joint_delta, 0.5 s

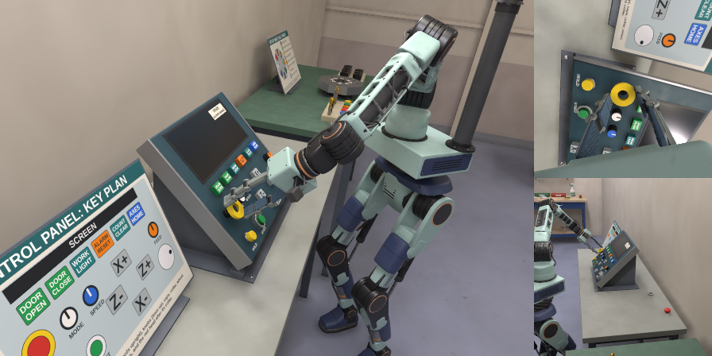R joints -48 54 -23 75 -36 47 -19, 679 214 976, 54 -46 -70, 79 -1 62, 50. Torso joints 390. Base. Camera 991 962 1480, -39 -79 -47, -91 40 9

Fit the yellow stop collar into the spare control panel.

R510512500493499490499492 B500500500
